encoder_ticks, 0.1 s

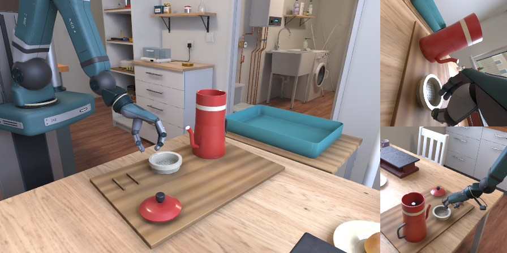R joints -1 17 143 -30 -30, 504 3 829, 28 -30 -91, 90 42 14, 30, tips 15 24 124, 21 69 125, 4 69 125. Torso joints 534. Camera 888 -608 1162, -36 87 -35, 92 39 2
2038,2244,3678,1704,1702,30,15,24,124,21,69,125,4,69,125,534

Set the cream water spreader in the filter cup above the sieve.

2038,2282,3676,1669,1702,30,15,24,124,21,69,125,4,69,125,534
